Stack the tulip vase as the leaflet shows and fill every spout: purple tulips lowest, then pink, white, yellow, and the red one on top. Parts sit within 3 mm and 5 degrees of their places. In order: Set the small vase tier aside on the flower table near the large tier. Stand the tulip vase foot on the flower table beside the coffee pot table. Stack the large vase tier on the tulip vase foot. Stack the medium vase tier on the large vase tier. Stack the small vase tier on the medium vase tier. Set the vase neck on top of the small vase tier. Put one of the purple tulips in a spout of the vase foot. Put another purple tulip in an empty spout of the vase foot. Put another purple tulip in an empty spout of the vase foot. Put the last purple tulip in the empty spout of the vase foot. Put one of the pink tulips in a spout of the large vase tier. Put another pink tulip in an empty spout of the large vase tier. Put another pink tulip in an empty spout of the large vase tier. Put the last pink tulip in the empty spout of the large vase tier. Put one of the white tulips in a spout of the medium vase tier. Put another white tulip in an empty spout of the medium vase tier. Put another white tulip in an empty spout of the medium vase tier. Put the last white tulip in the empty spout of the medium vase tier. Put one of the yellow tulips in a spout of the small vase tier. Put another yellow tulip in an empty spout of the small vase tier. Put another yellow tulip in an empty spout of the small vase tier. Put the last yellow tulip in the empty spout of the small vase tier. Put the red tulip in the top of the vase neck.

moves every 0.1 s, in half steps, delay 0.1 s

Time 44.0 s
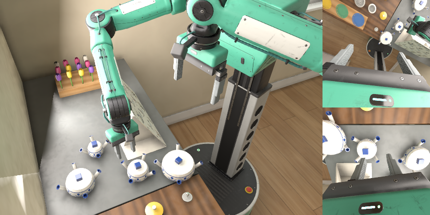C543 R468724417507599488417499444050e444639510 L523616385500600500432500574110e610583359

R404530488491510496500
R403534492493510496500
R405536494493510496500
R405536494493508496500e514530485
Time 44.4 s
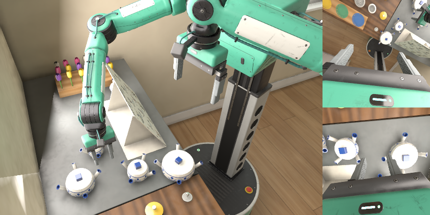C543 R447731415510598482414499450050e445644513 L523616385500600500432500574110e610583359

R407536495495508497500e520528476
R417532497495506497500e522530468
R431530498496504499500
R447520498
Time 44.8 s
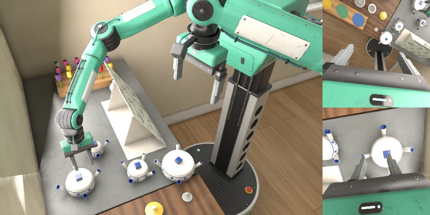C543 R428739414512597478411501454050e448650510 L523616385500600500432500574110e610583359

R467512499
R485504501
hold
hold
